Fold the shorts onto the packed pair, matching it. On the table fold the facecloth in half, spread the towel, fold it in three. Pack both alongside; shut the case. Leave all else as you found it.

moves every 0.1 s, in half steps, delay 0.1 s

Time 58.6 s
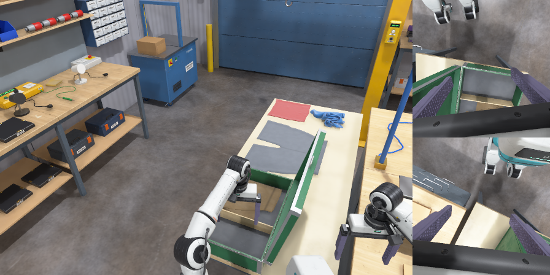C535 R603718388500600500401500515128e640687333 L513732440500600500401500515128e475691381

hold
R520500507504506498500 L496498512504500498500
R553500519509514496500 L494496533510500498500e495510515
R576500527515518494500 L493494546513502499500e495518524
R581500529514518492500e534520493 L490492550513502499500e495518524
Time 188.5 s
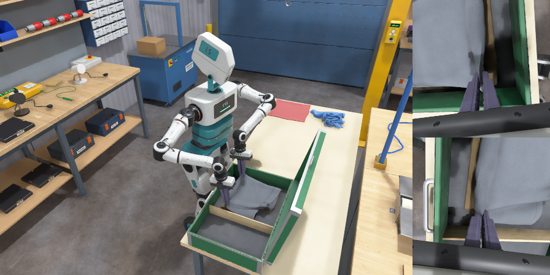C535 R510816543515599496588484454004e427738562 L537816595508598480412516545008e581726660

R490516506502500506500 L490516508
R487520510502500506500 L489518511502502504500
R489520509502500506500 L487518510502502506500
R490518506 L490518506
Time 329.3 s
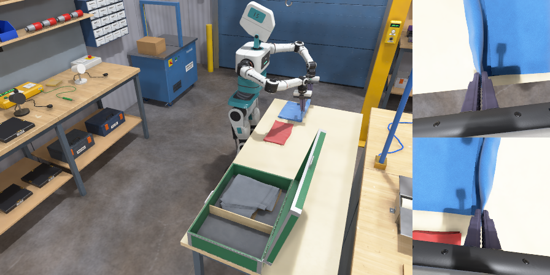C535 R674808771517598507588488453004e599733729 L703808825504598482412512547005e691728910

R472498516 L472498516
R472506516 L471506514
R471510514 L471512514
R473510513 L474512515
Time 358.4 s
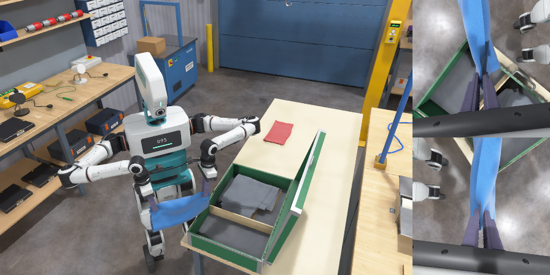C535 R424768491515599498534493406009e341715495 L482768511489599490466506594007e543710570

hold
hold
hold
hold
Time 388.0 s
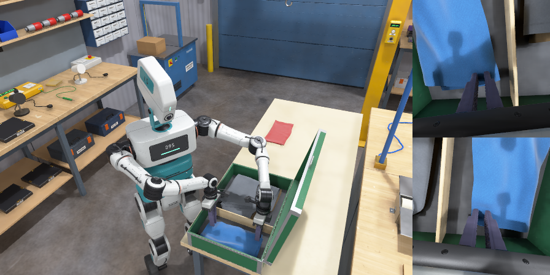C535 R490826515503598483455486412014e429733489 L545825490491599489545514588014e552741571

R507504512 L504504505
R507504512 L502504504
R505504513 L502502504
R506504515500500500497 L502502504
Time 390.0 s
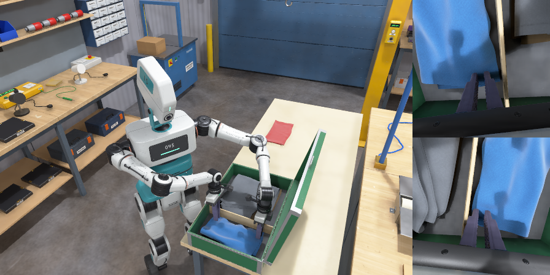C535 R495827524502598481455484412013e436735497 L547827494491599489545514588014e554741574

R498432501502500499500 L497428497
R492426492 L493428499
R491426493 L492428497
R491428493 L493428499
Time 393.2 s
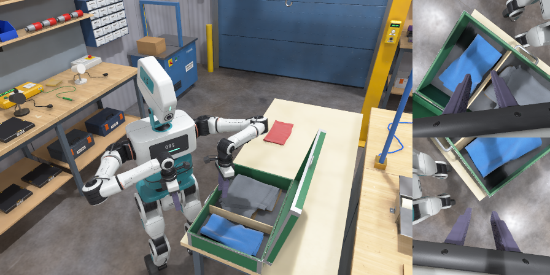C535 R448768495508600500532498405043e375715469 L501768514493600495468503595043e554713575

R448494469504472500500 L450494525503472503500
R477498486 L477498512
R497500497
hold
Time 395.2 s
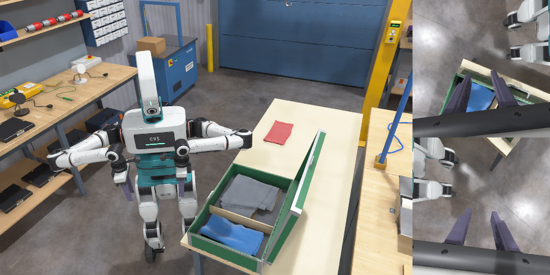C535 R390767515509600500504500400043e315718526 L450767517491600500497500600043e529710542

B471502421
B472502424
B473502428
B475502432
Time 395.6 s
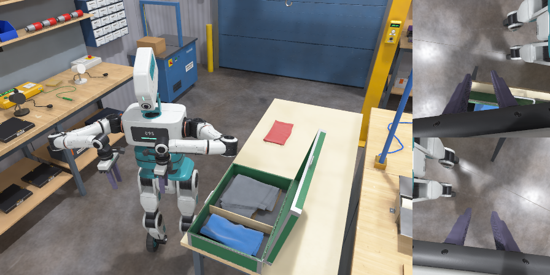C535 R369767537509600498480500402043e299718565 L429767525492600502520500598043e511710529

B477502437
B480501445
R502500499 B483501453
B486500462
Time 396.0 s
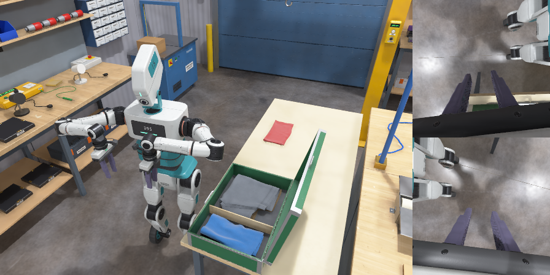C535 R358767557508600496462500407043e294718599 L414767534492600503538500593043e495710523

L502500499 B489500471
L502500499 B493500481
R501500497 B497500490
B498500497
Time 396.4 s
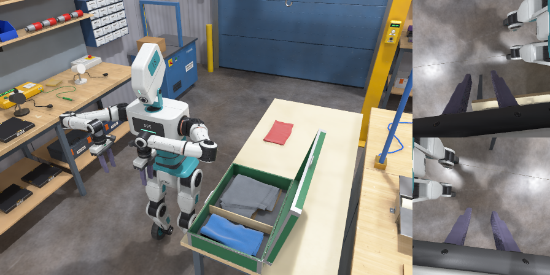C535 R354767566508600496455500411043e294718615 L409767538492600504545500589043e487710521

B494500501
B488500501
B482500500
B476500499
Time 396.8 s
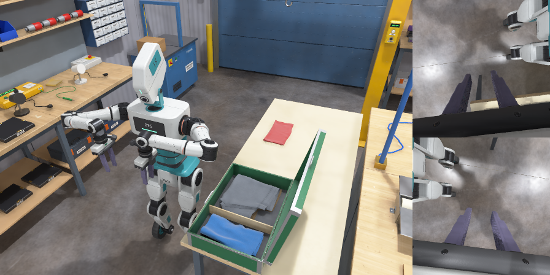C535 R356767568508600496455500411043e295718618 L410767541492600504545500589043e488710523

B471500500
B466500500
B462500500
B457500500
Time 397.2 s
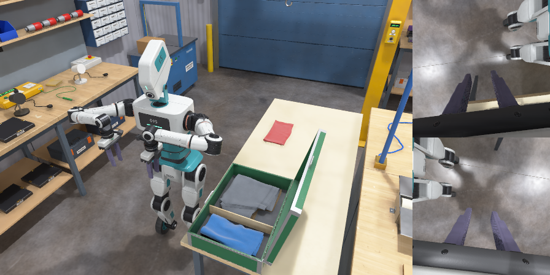C535 R362767580508600496455500411043e300718629 L416767553492600504545500589043e494710534

B452500500
B448500500
B444500500
B441500500
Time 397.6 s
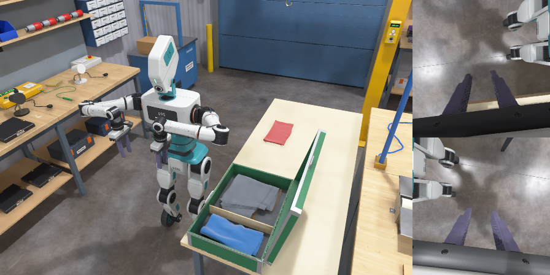C535 R372767600508600496455500411043e310718647 L426767572492600504545500589043e503710553

B438500500
B435500500
B432500500
B430500501
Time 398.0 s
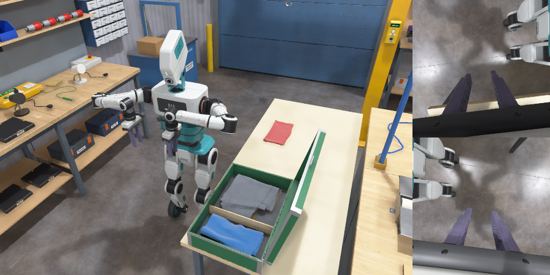C535 R384767624508600496455500411043e322718671 L438767597492600504545500589043e515710577

B429500501
L502500499 B428500500
B427500500
B426500500
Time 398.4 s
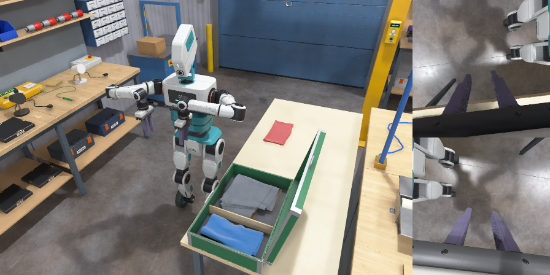C535 R398767652508600496455500411043e336718699 L453767625492600504545500589043e529710605

B426500500
B427500500
B429500500
B430500500
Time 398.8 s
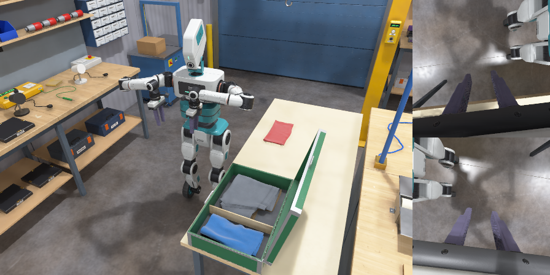C535 R413767682508600496455500411043e350718728 L467767654492600504545500589043e544710634

B432500500
B434500500
B437500500
B440500500
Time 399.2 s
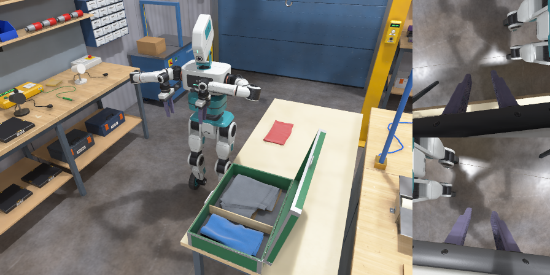C535 R426767708508600496455500411043e363718755 L480767681492600504545500589043e557710661

B443500500
B447500500
B451500501
B455500501
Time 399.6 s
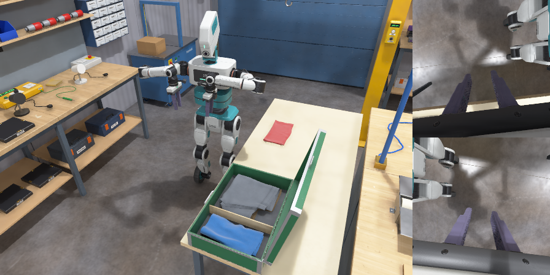C535 R437767730508600496455500411043e375718778 L491767703492600504545500589043e568710683

B460500500
B465500500
B471500500
B476500500
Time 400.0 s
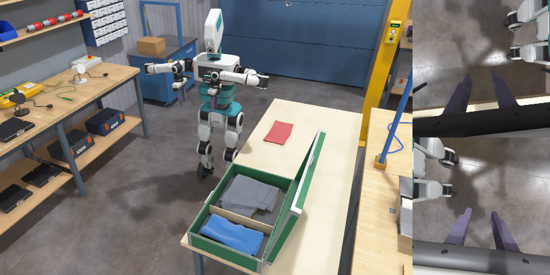C535 R444767745508600496455500410043e383718794 L499767718492600504545500589043e577710700

B481500500
B486500500
B492500500
hold
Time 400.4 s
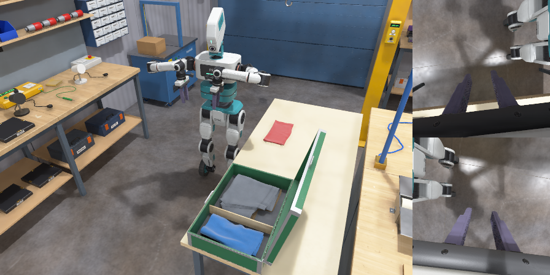C535 R448767752508600496455500411043e387718801 L502767725492600504545500589043e580710707

hold
hold
hold
hold
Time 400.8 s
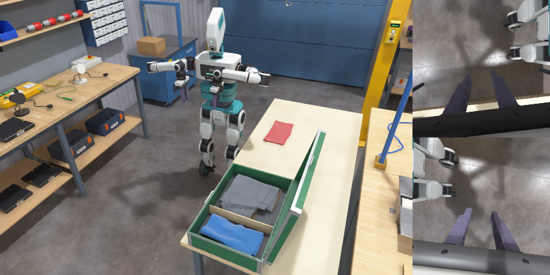C535 R448767752508600496455500411043e387718802 L502767725492600504545500589043e581710708

B500500501
B501500504
B502500511
B504500518
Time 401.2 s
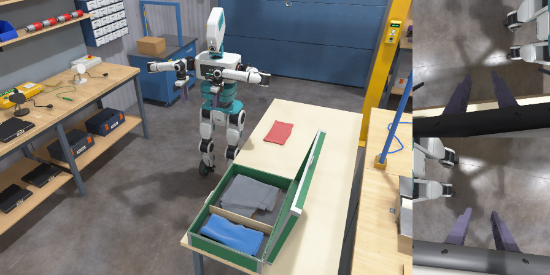C535 R448767751508600496456500410043e387718801 L503767724492600504544500590043e581710708

B505500525
B506500531
L502500499 B508500538
R502500499 B509501544
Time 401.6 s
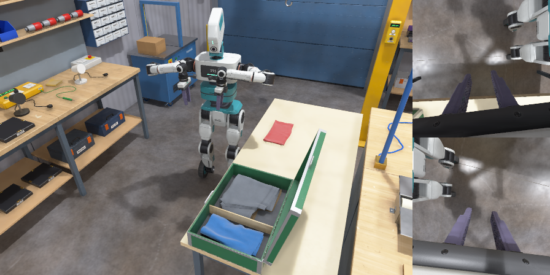C535 R453767744508600497464500407043e388718790 L510767722492600503536500593043e588710711

B510501550
B511501555
B512500560
B513500565
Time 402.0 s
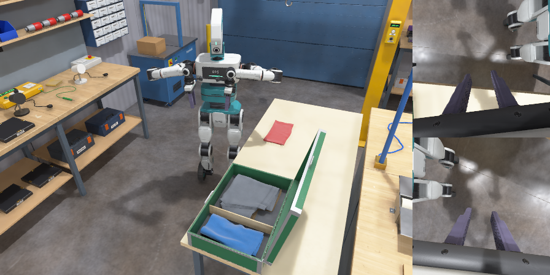C535 R465767730509600498479500402043e392718767 L524767717491600502521500598043e602710719

B514501569
R502500499 B515501573
B516501576
B516501578
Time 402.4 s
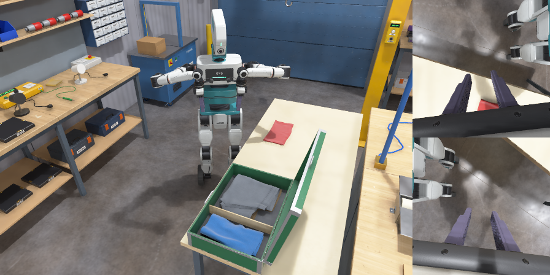C535 R483767715509600500500500400043e404718737 L544767716491600500500500600043e619710734

B516501580
L503500501 B517501582
B517502584
B517502584
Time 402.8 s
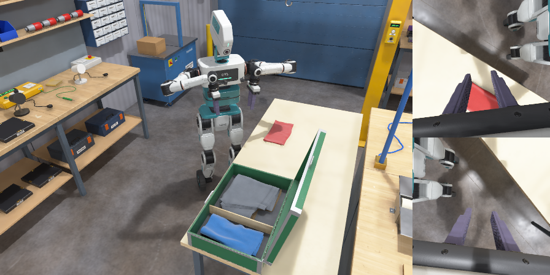C535 R504767705509600502522500402043e425718705 L563767718491600498478500598043e635710755

B517501584
B517501583
B516501582
B516501579
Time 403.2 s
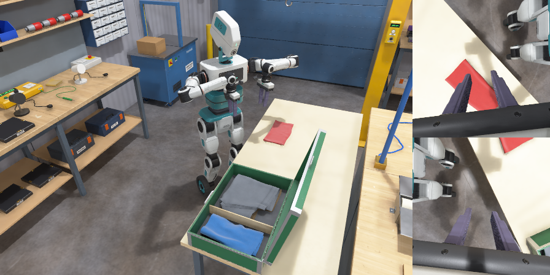C535 R535767698508600504549500413043e455718679 L588767728492600496451500587043e645710780

B516501577
B515501574
B514501571
B514501567
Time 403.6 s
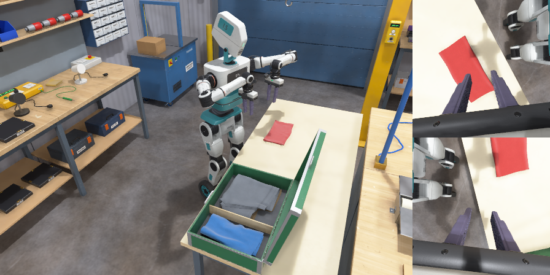C535 R560767699506600506568500426043e488718662 L605767741493600494433500574043e648710805

B513501563
L499500498 B512501558
B510501552
B509500546
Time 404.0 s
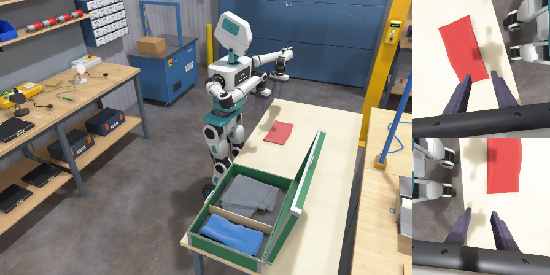C535 R580767705505600507580500440043e517718654 L616767754495600493420500560043e647710826

B508500541
R499500498 B507500535
B506500528
B505500521
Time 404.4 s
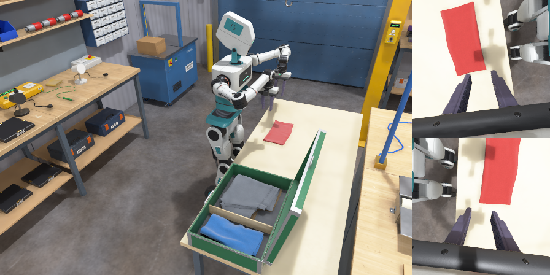C535 R592767710504600508587500450043e536718652 L622767763496600492413500550043e644710839

R497500499 L499500498 B503500514
B501500508
hold
hold
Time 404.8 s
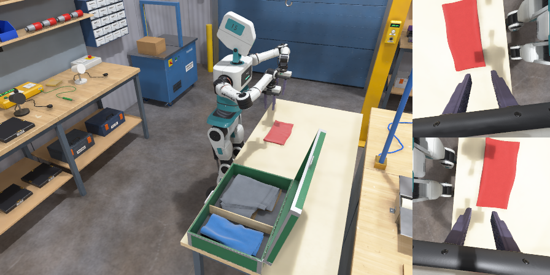C535 R595767712504600508588500453043e544718652 L624767766496600492412500547043e642710844

hold
hold
hold
B499500497
B498500490
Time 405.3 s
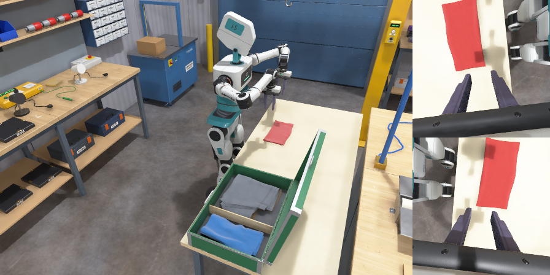C535 R595767712504600508588500453043e544718652 L623767766496600492412500547043e642710844

B497500483
B495500476
B494500470
B493500464
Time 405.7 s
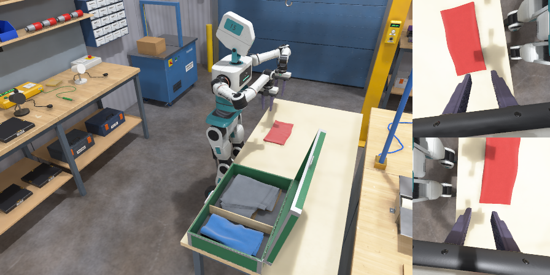C535 R589767709505600508586500448043e536718652 L621767761495600493415500552043e643710839

R497500499 L499500498 B491500457
B490501451
B489501446
B488501441
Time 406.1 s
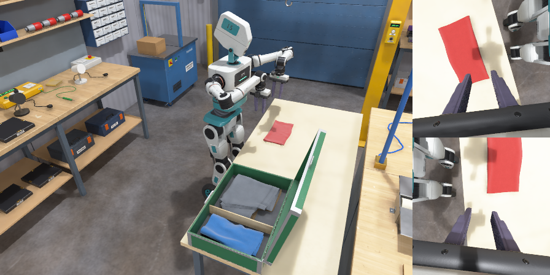C535 R575767703506600507578500437043e516718654 L614767750494600493422500563043e647710825

B487501436
B486501432
B485501428
B485501424
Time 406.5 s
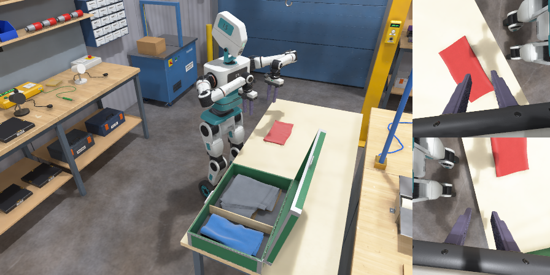C535 R554767698507600506564500423043e487718662 L601767737493600495436500577043e648710805

B485501421
L499500498 B484501420
B483501418
B483501417
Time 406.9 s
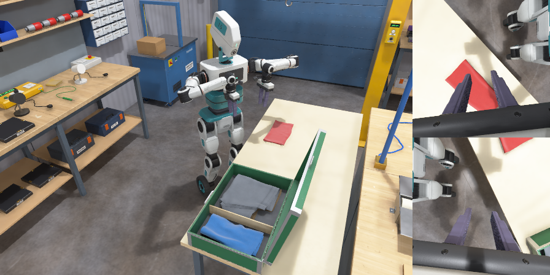C535 R527767699508600504543500410043e454718679 L582767725492600496457500590043e645710780

B483501416
B483501416
B483502417
B484502419
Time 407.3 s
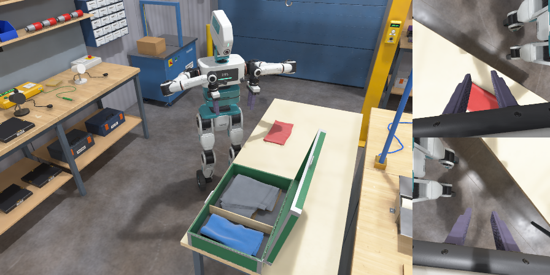C535 R500767706509600502519500402043e425718705 L560767717491600499481500598043e634710754

R500500500 B484501420
B484501422
B485501425
B486501429
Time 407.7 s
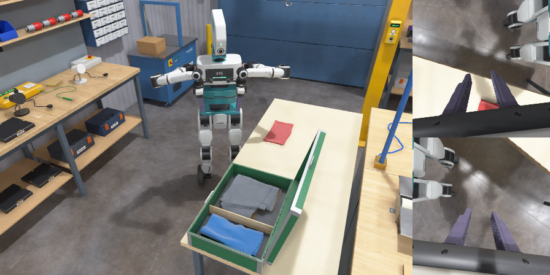C535 R477767719509600499495500400043e403718737 L538767715491600501505500600043e619710733

B486501433
B487501437
B488500442
B490500447
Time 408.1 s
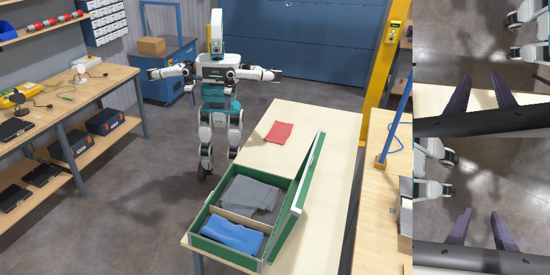C535 R461767734509600497475500403043e392718767 L520767718492600502525500597043e602710719

L502500499 B491500452
R502500499 B492501458
B493501465
B494500472
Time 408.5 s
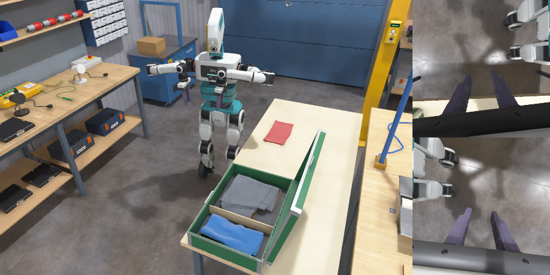C535 R451767746508600496461500408043e387718790 L508767722492600503539500592043e588710711

B495500478
R499500498 L500500500 B497500484
B498500491
L502500499 B500500498
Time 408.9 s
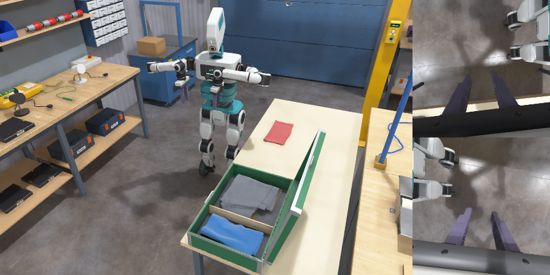C535 R448767751508600496456500410043e387718801 L503767724492600504544500590043e581710708

B505500501
B511500501
B516500500
B521500500
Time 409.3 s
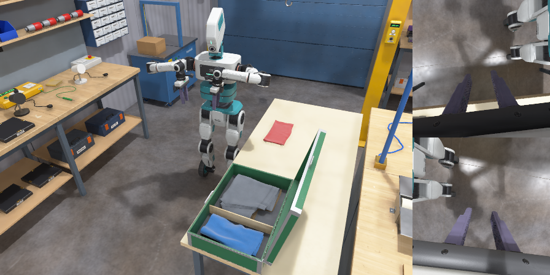C535 R447767748508600496456500410043e386718799 L502767722492600504544500590043e580710706

B527500500
B532500500
B537500500
B542500500
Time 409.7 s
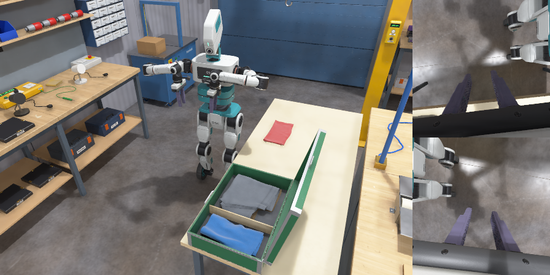C535 R441767737508600496456500410043e381718789 L496767710492600504544500590043e575710696

B546500500
B550500501
B555500501
B559500500
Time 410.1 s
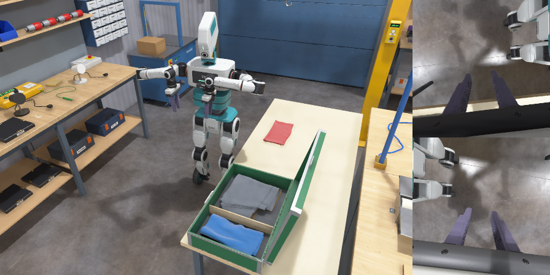C535 R432767718508600496456500410043e372718771 L487767692492600504544500590043e567710678

B561500500
B564500501
B567500501
B569500501
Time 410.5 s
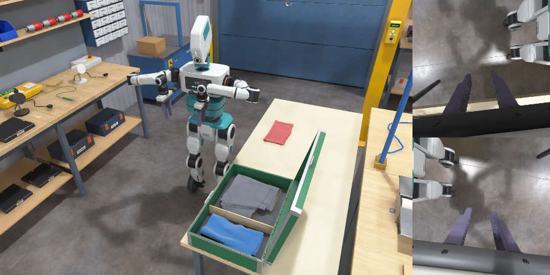C535 R420767694508600496456500410043e361718747 L475767667492600504544500590043e555710654

B571500501
B572500501
B573500500
B573500500
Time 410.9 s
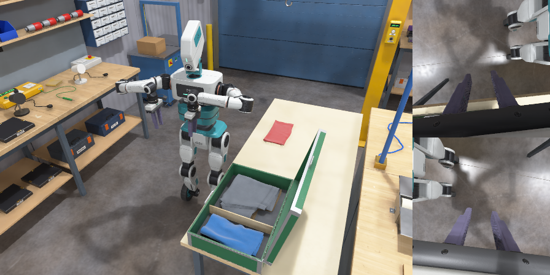C535 R407767665508600496456500410043e347718718 L462767639492600504544500590043e542710626

B573500501
B573500501
B573500501
B571500500
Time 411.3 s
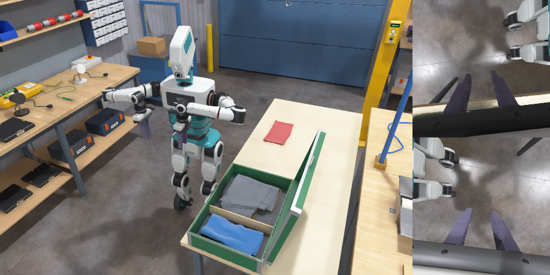C535 R393767636508600496457500410043e333718689 L448767610492600504544500590043e528710598

B569500500
B567500501
B565500501
B562500501
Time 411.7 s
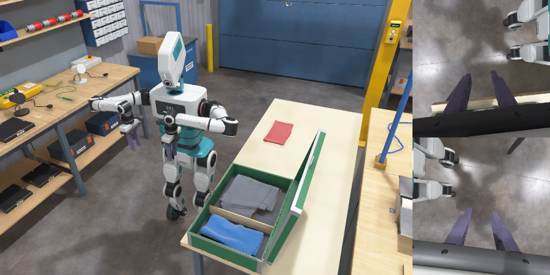C535 R381767612508600496457500410043e320718661 L437767585492600504543500590043e515710570

B558500500
B554500500
B551500501
B547500501
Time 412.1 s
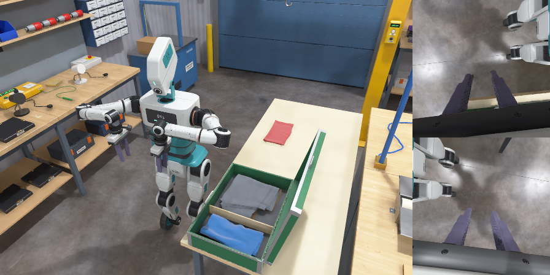C535 R369767586508600496457500410043e309718638 L424767560492600504543500590043e504710547

B542500500
B537500500
B532500500
B527500500
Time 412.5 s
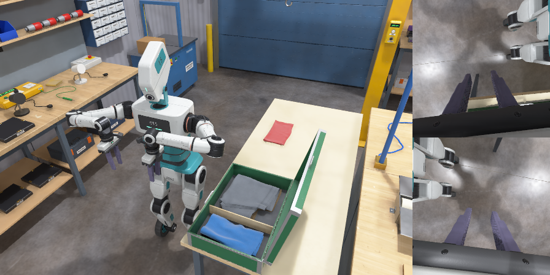C535 R362767570508600496457500410043e301718620 L417767543492600504543500590043e496710530

B522500500
B516500501
B511500501
hold
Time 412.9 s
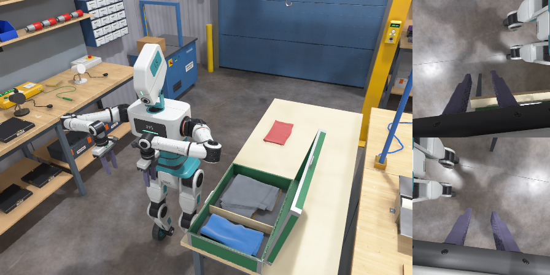C535 R358767561508600496457500410043e296718611 L413767535492600504543500590043e492710521

B502500503
B504500511
B508500521
L501502497 B512500532
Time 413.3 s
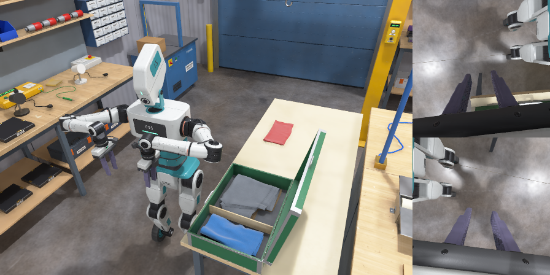C535 R359767559508600496459500409043e296718608 L415767534492600503541500591043e493710520

R503500497 B516501541
L502500499 B519501550
B522501558
B524501564
